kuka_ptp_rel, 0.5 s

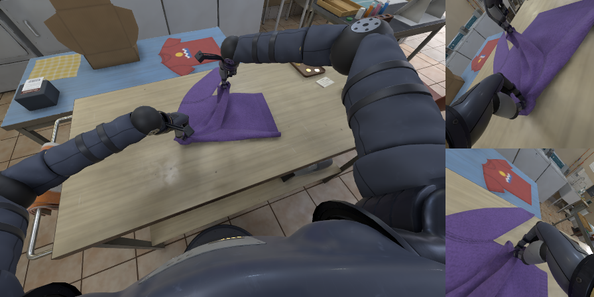R joints 96 27 -115 72 66 -53 70, 710 -183 931, 0 0 -100, 98 -18 0, 0, tips 13 37 125, 17 51 125, 6 45 63, -10 43 56, -22 42 51. L joints 61 32 -77 109 41 -67 45, 516 26 882, 0 0 -100, -85 53 0, 0, tips 16 -39 123, 17 -53 124, 7 -45 62, -10 -43 56, -22 -42 51. Torso joints 696. Base. Head -15 58. Camera 117 -18 1393, 51 -14 -85, -26 -97 0

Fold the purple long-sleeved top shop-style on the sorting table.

R: PTP_REL {A1 -1.00, A2 -1.92, A3 0.51, A4 -3.06, A5 0.32, A6 0.82, A7 -1.54}
R: GRIP(0.2)
L: PTP_REL {A1 -0.14, A2 0.20, A3 -0.01, A4 0.51, A5 -0.20, A6 -0.19, A7 0.25}
